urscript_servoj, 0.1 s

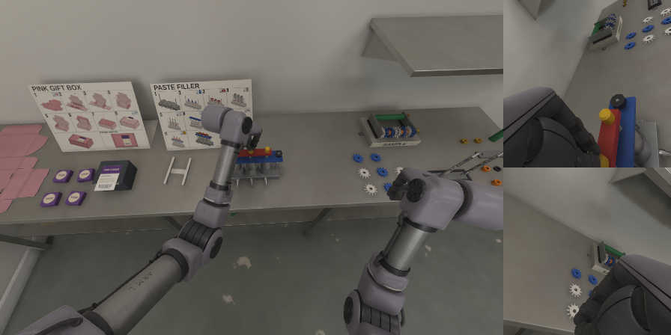R joints 32 4 112 5 -107 2, 563 -291 263, 0 0 -100, 100 0 0, 0, tips 14 39 124, 21 49 125, 5 49 124, -11 41 60, -27 38 55. L joints 40 -8 84 10 -91 -25, 649 158 196, 1 0 -100, -85 53 -1, 0, tips 15 -39 125, 21 -51 126, 5 -50 124, -11 -40 66, -27 -38 59. Torso joints 527. Base. Head 18 59. Camera 226 21 775, 50 16 -85, 31 -95 0
servoj([0.5622, 0.0778, 1.9471, 0.0796, -1.8618, 0.0275]) # right
rq_move(255) # right
set_thumb([0.014, 0.039, 0.124]) # right
set_index([0.021, 0.049, 0.125]) # right
set_middle([0.005, 0.049, 0.124]) # right
set_ring([-0.011, 0.041, 0.060]) # right
set_little([-0.027, 0.038, 0.055]) # right
servoj([0.6959, -0.1413, 1.4717, 0.1823, -1.5863, -0.4391]) # left
rq_move(255) # left
set_thumb([0.015, -0.039, 0.125]) # left
set_index([0.021, -0.051, 0.126]) # left
set_middle([0.005, -0.050, 0.124]) # left
set_ring([-0.011, -0.040, 0.066]) # left
set_little([-0.027, -0.038, 0.059]) # left
set_torso([0.527])
set_base([0.000, 0.000, 0.0000])
set_head([0.3110, 1.0225])

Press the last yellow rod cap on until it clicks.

servoj([0.5597, 0.0788, 1.9516, 0.0805, -1.8650, 0.0281]) # right
set_thumb([0.014, 0.042, 0.122]) # right
set_index([0.021, 0.052, 0.125]) # right
set_ring([-0.011, 0.041, 0.061]) # right
servoj([0.6706, -0.1422, 1.4776, 0.1814, -1.5769, -0.4435]) # left
set_thumb([0.016, -0.046, 0.122]) # left
set_index([0.021, -0.046, 0.124]) # left
set_middle([0.005, -0.049, 0.124]) # left
set_ring([-0.011, -0.040, 0.065]) # left
set_little([-0.027, -0.038, 0.058]) # left
set_base([0.000, 0.000, 0.0001])
set_head([0.3095, 1.0223])
